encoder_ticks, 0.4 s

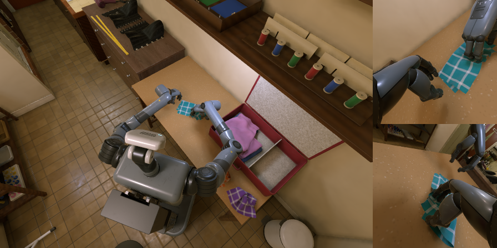R joints 52 32 -56 70 88 -55 -47, 629 -48 17, 1 0 -100, 18 98 0, 53, tips 17 13 123, 27 83 125, 6 82 125, -13 41 60. L joints 33 29 -30 89 35 -66 12, 665 137 85, -1 -1 -100, -91 42 0, 35, tips 17 -21 124, 26 -72 124, 6 -72 124, -13 -41 67. Torso joints 658. Base. Camera -77 -187 1218, 45 15 -88, 32 -95 0
2644,2416,1406,2849,3044,1419,1510,53,17,13,123,27,83,125,6,82,125,-13,41,60,2424,2375,1706,3059,2443,1296,2189,35,17,-21,124,26,-72,124,6,-72,124,-13,-41,67,658,0,0,2048

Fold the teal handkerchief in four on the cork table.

2644,2421,1406,2859,3041,1417,1518,37,18,27,122,26,75,124,6,75,124,-13,41,62,2428,2381,1707,3056,2471,1301,2155,35,17,-21,124,26,-72,124,6,-72,124,-13,-41,67,658,0,0,2048
